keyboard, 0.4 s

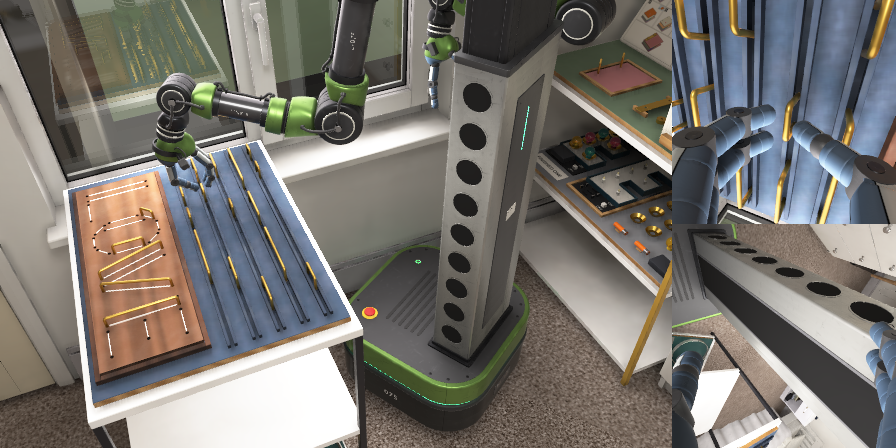R 265 844 1434, 34 71 -61, 72 -62 -32, 126, tips 0 -75 146, 12 74 147, -12 74 147. L -367 909 1186, 29 95 11, -89 31 -34, 13, tips 0 15 146, 12 -15 147, -12 -15 147. Base. Camera 1754, -3 67 75, 100 5 0

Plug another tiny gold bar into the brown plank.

L> f4 x13 thumb 0 -8 0 index 0 9 -1 middle 0 6 0
